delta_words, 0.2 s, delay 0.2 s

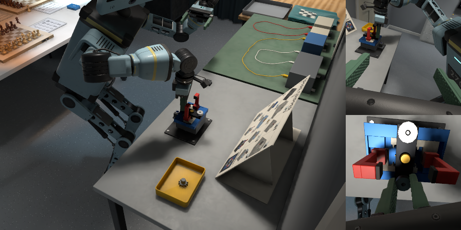R 46 762 931, 0 100 0, -21 0 -98, 22. L 102 609 1364, -43 21 -88, -90 -4 44, 110. Base. Camera 870, 0 66 75, 100 0 0

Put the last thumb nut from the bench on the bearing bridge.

R down 1 cw 51 close 8 L right 0 B500500500
